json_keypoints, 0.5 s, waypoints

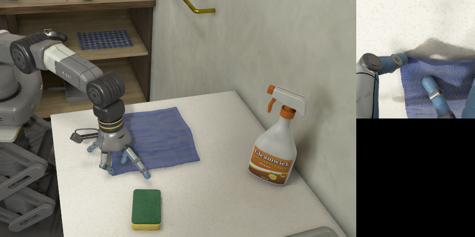R 448 -364 925, 10 -7 -99, 58 82 0, 31, tips 0 -22 123, 96 0 108, 0 22 123, -96 0 108. Camera 523 -1038 1629, 8 78 -62, 100 -4 8
{"arm": {"points": [436.4, -355.7, 1043.8, 433.5, -384.4, 924.6, 462.8, -343.2, 924.7], "thumb": [0.0, -22.4, 123.2], "index": [96.2, 0.0, 108.5], "middle": [0.0, 21.5, 122.9], "ring": [-96.2, 0.0, 108.5]}}

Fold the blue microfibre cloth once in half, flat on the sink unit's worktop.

{"arm": {"points": [436.4, -355.3, 1039.6, 436.0, -380.3, 920.4, 460.0, -346.5, 920.5], "thumb": [0.0, -17.4, 123.2], "index": [96.7, 0.0, 108.0], "middle": [0.0, 17.5, 122.9], "ring": [-96.7, 0.0, 107.9]}}
